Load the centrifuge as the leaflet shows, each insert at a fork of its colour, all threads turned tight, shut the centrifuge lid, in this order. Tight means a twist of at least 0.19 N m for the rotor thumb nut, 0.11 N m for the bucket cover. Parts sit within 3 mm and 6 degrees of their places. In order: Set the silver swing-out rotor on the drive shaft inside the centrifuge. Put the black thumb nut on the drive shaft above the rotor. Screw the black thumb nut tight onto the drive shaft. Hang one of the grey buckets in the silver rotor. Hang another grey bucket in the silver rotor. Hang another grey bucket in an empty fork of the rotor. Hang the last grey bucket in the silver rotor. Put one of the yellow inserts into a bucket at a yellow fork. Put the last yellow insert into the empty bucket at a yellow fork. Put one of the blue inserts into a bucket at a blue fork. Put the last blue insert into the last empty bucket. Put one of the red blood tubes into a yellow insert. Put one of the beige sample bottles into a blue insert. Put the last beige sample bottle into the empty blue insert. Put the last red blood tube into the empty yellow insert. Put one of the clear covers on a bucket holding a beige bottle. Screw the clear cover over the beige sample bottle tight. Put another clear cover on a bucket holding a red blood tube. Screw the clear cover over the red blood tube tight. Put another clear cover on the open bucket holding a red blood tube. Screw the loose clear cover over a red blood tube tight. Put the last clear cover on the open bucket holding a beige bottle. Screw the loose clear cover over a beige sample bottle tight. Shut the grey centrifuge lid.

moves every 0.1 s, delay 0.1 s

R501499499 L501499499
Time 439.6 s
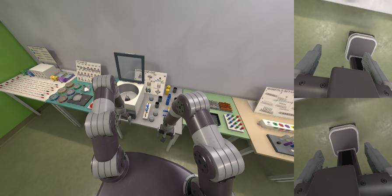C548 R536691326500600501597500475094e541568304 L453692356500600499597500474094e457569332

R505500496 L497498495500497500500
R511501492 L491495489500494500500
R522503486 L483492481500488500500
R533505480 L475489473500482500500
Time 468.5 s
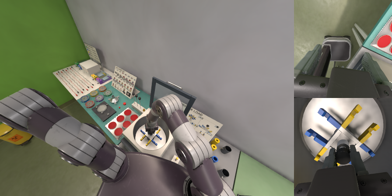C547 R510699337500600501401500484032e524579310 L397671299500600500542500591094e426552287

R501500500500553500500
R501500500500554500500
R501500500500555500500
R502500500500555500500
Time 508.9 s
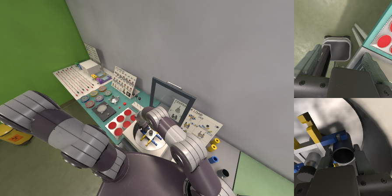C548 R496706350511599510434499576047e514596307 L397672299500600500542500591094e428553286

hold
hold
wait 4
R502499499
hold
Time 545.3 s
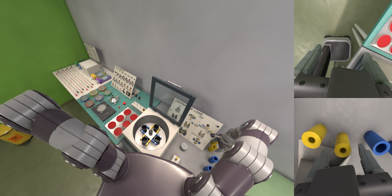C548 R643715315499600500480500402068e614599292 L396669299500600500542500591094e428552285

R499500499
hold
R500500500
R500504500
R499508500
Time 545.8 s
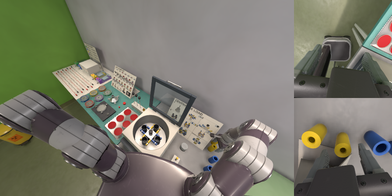C548 R643715315500600500480500402068e614599292 L396669299500600500542500591094e428552286

R499509500
R499508500501500500500
hold
R500501499
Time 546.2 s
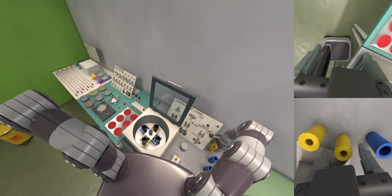C548 R642719316500600500480500402068e614602293 L396669299500600500542500591094e428552286

hold
R500499500500500500468
hold
hold
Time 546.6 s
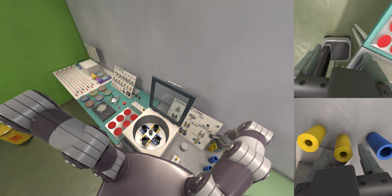C547 R642719316500600500480500402053e614603293 L396669299500600500542500591094e428552286

hold
hold
R500499499500500500495
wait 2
R499492499
R498483498
R491474492500499500500
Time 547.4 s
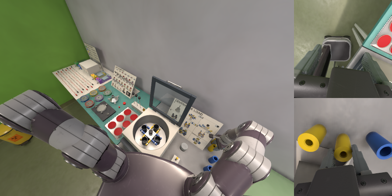C548 R642718316500600500480500402040e614602293 L396669299500600500542500591094e428552286

R482468486500497500500
R471466483500496500500
R462467483499495500500
R456470489499494501500
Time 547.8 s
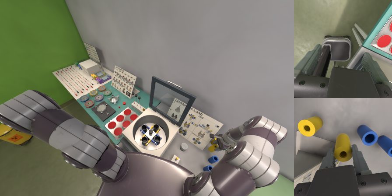C548 R635706311501600501483501401040e610587290 L396669299500600500542500591094e428552286

R454473496499493501500
R453475501499493501500
R452476505500493501500
R452476507500494501500
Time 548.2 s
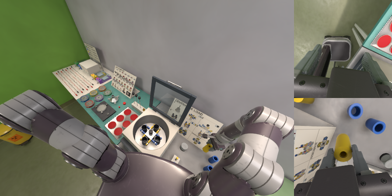C547 R618695308501600500492500400040e597572290 L396669300500600500542500591094e429552286

R452476507500494501500
R452476506500493501500
R452477504500493501500
R452477503500493501500
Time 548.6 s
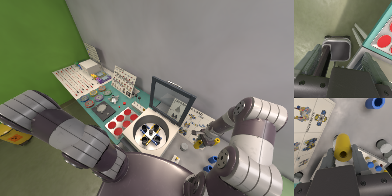C548 R595683312501600500503500400040e582561290 L396669299500600500542500591094e429552286

R452476504500493501500e467479494 Le501500500
R452477504500494501500
R451479504500494502500
R451481505500493502500
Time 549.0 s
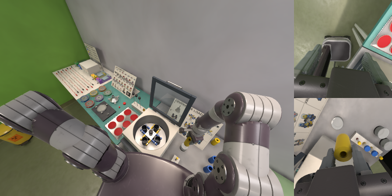C547 R574674313502600500513500401040e566553287 L396670300500600500542500591094e429553286

R450483506499493501500
R449487507499493501500
R448491508500493501500
R448498508500494501500
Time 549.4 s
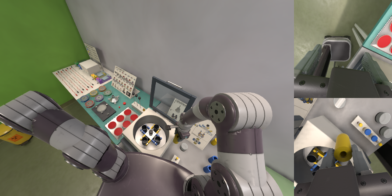C547 R552667316501600500523499403040e553549284 L397670300500600500542500591094e429553286

R448503508500494502500
R448508508500493502500
R448511507500493501500
R449513507500493501500
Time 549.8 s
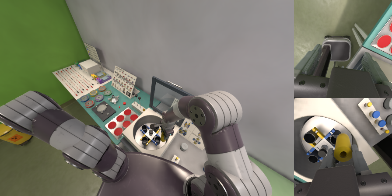C547 R532667319501600500531499405040e541551286 L397670300500600500542500591094e429553286

R449514507501494502500
R452514506501494502500
R458514505500494501500
R470514503500496501500
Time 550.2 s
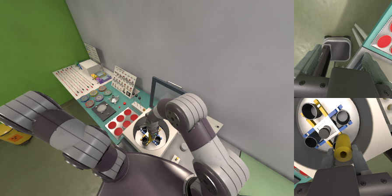C548 R507674322501600500541500409040e528559290 L397670299500600500542500591094e430553285

R483512501500498501500
R493507500
hold
hold
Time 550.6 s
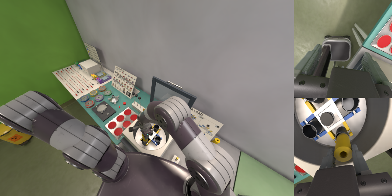C548 R498679323501600500545499411040e522564292 L397670299500600500542500591094e430553285

hold
R500504500501500501500
R499509501
R500511500
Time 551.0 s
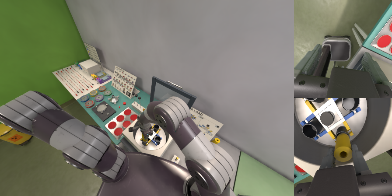C547 R498680323500600500545500411040e521565293 L397670299500600500542500591094e430553286

R500512500
R500515500
R501518499
R501520499
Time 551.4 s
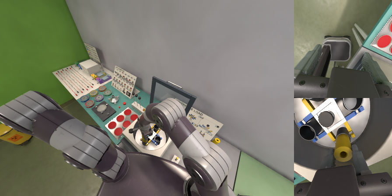C548 R497686324500600500545500411040e519569295 L397670299500600500542500591094e430553285

R501521499
R501521500
R501519500
R501514499
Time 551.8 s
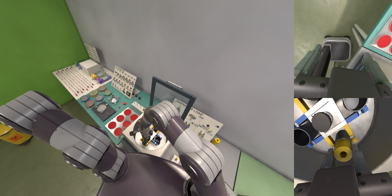C548 R497695324500600500545500411040e517577298 L397670299500600500542500591094e430553285

R501509499
R501504499
hold
hold
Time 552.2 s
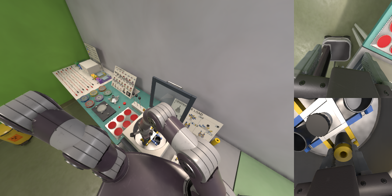C548 R497700324499600500545501411040e516580300 L397670299500600500542500591094e430553285

R501501499500500500513
hold
hold
hold
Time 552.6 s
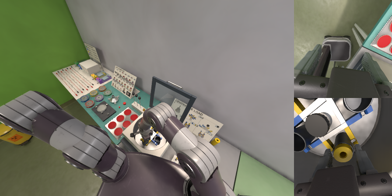C548 R497701324499600501545501411053e516581300 L397670299500600500542500591094e430553285

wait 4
R502499500
hold
hold
hold
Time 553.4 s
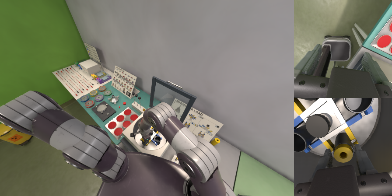C548 R497700324499600501545501411053e516580300 L397670299500600500542500591094e430553285

R501492499
R502484499500500499500
R510479498
R521478497
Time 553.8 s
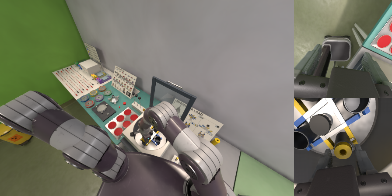C548 R498696324500600501545501411053e517578299 L397670299500600500542500591094e430553285

R535479495499500500500
R546481494499500500515
R551484493
R553487492
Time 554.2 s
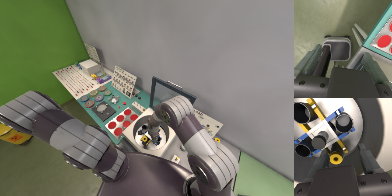C548 R514687322500600500545500411068e527568297 L397670299500600500542500591094e430553285

R554490493
R554493492500501499500
R554496492
R555499492500501500500
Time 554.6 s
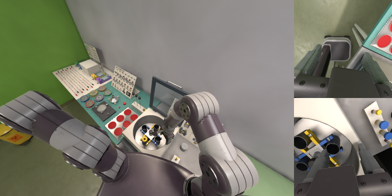C547 R537684319499600500544501410068e542561296 L397670299500600500542500591094e429553286

R555502492
R555504493500501499500
R555507492
R554509492
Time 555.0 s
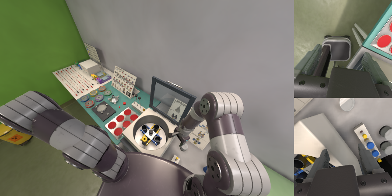C547 R558684316499600500543501410068e558561296 L397670299500600500542500591094e429553286

R554510492
R555511493500501499500
R555513493
R554513494
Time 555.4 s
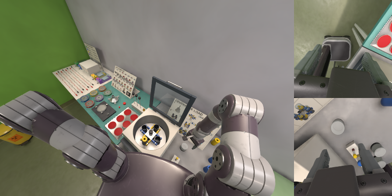C547 R584689313499600500542501409068e575565296 L397670299500600500542500591094e429553286

R554514494
R554515494
R553515494500501499500
R553515494
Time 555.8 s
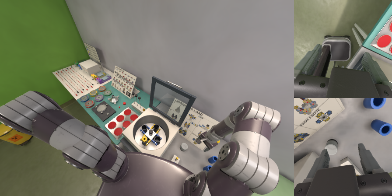C547 R607696311499600500542500409068e592572294 L396670299500600500542500591094e429553286

R553515494
R553515496
R553515503
R551516511
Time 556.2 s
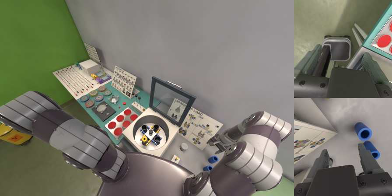C547 R627701309499600500542500409068e606581290 L396670300500600500542500591094e429553286

R547516521
R542516529
R535516534
R528516534
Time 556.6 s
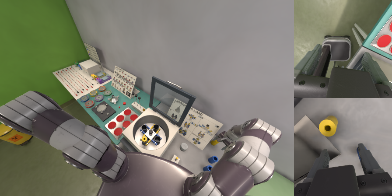C547 R649709319499600499542500409068e614596292 L396670299500600500542500591094e428553286

R519515525
R510513515
R504507507
hold
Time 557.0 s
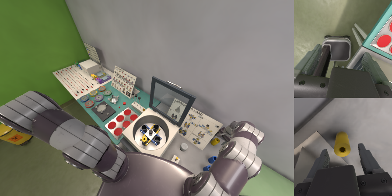C548 R655715329499600499542499409068e616612295 L396670299500600500542500591094e428553285

hold
hold
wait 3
R499500499
hold
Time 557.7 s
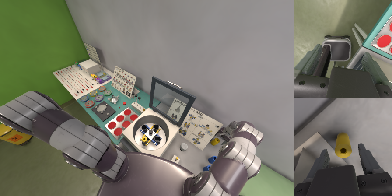C548 R656715329500600500542500409068e616612296 L396670299500600500542500591094e429553285

hold
hold
R499503499
R498507499
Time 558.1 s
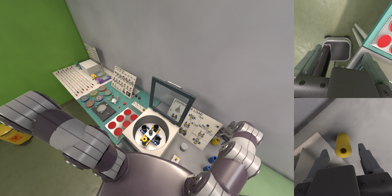C548 R656716329500600500542500409068e616613296 L396670299500600500542500591094e429553285

R498508499
R499506499
R500503499
R500501499
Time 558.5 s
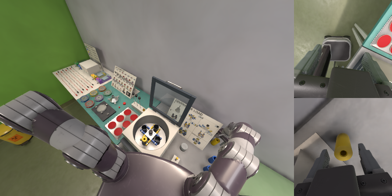C548 R655719329500600500542500409068e615615296 L396670299500600500542500591094e429553285

hold
R499499499501500500468
hold
hold
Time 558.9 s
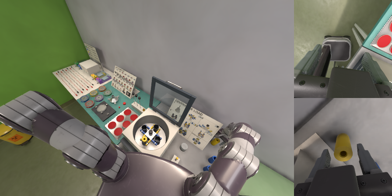C548 R655719329500600500541500409047e616616296 L396670299500600500542500591094e429553285

R500499499
hold
R500499500500500500496
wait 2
R500491499
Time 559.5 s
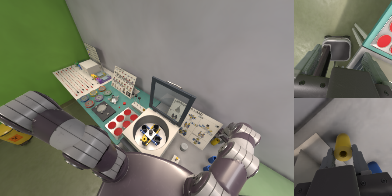C548 R655719329500600500541500409039e616616296 L396670299500600500542500591094e429553286

R499482497
R494471491
R487463484
R479459478499499500500
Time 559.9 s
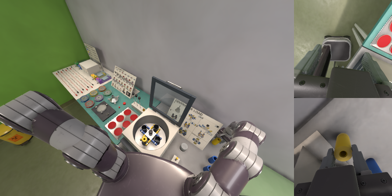C548 R654713327500600501541501409039e615607295 L396670299500600500542500591094e428553285

R472461475
R465464478499499501500
R460466482
R456470489
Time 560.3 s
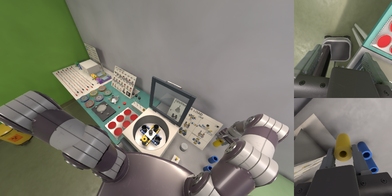C547 R643696318501600501543500410039e610584291 L396670300500600500542500591094e429553286

R453474495499499501500
R451477500
R449479503500499501500
R448482504
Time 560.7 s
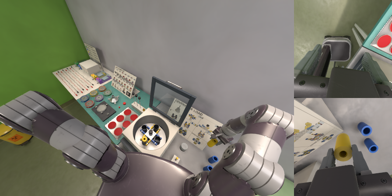C547 R623685316501600500544500410039e597569289 L396670300500600500542500591094e429553286

R448483506500498501500
R448484506
R449485507
R449485508
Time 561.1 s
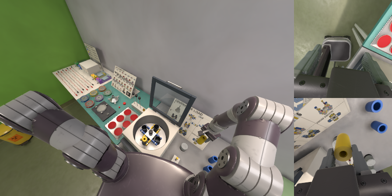C547 R601677318501600500545500411039e582560289 L396670299500600500542500591094e429553286

R449485508500499501500
R449485509
R449485511
R450486514500499502500
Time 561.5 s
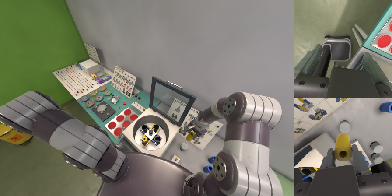C547 R579671322502600500546500411039e568554288 L397670299500600500542500591094e429553286

R450488517
R451492520
R452495523500500501500
R453499526
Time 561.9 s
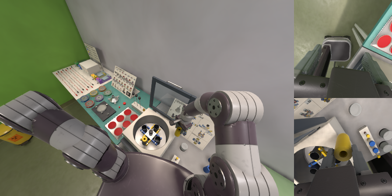C547 R557666329501600500547500412039e556552289 L397670300500600500542500591094e429553286

R454504528
R456509529
R458514529
R462519526
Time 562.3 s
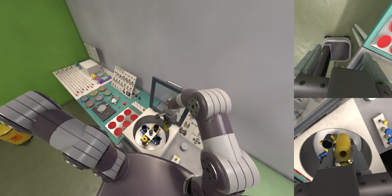C548 R537668341501600500547499412039e546558297 L397670299500600500542500591094e429553285

R467521522
R478519515
R489516508
R495509503
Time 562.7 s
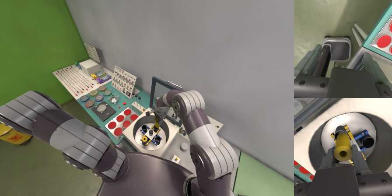C548 R523676350500600500547500412039e538569305 L397670299500600500542500591094e430553285

hold
hold
hold
R503503498
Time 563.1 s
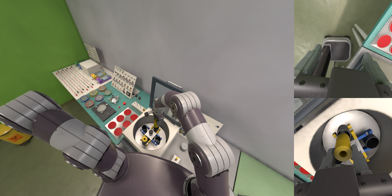C548 R521679352500600500547500412039e536571306 L397670299500600500542500591094e429553285

R505508498
R504511498
R502512498501500501500
R501514499
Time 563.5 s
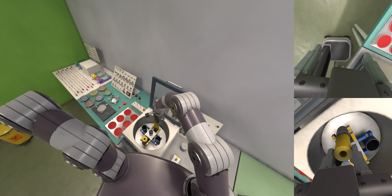C548 R523682351500600500547500412039e537573307 L397670299500600500542500591094e429553285

R501517499
R500520499
R500522499
R501522499
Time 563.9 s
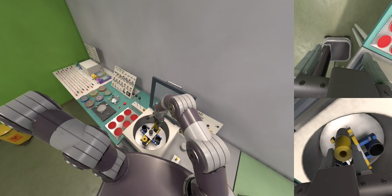C548 R523690351499600501547501412039e536578310 L397670299500600500542500591094e429553285

R501520499
R501515499
R501509499
R501504498
